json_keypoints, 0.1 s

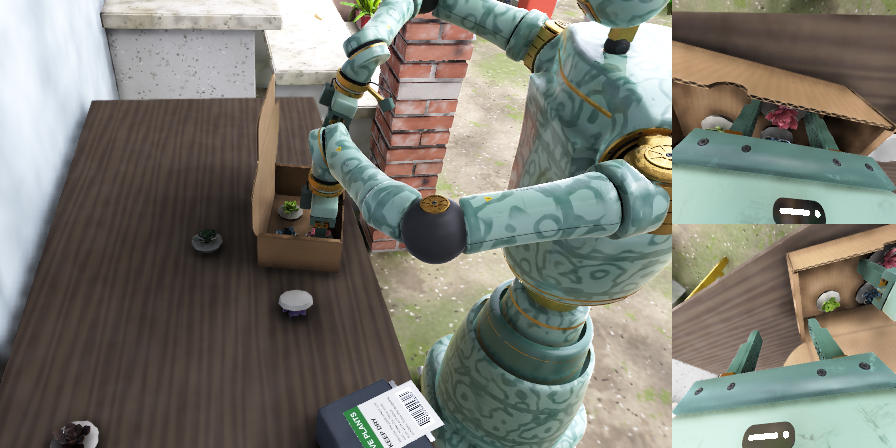R 544 -145 139, 31 0 -95, 1 100 1, 65. L 542 43 23, 5 1 -100, 0 100 1, 58. Base. Camera 547 836 721, -3 -77 -64, -100 -2 8
{"right": {"points": [506.5, -145.5, 252.5, 543.8, -187.8, 138.4, 544.7, -102.7, 138.9]}, "left": {"points": [535.9, 42.1, 143.1, 541.9, 82.5, 23.6, 542.0, 4.1, 22.8]}, "base": [0.0, 0.0, 0.000]}

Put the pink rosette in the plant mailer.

{"right": {"points": [506.4, -145.4, 252.4, 543.8, -187.7, 138.2, 544.7, -102.6, 138.7]}, "left": {"points": [535.5, 43.0, 143.4, 541.5, 89.9, 24.0, 541.6, -1.5, 23.1]}, "base": [-0.1, 0.1, 0.000]}
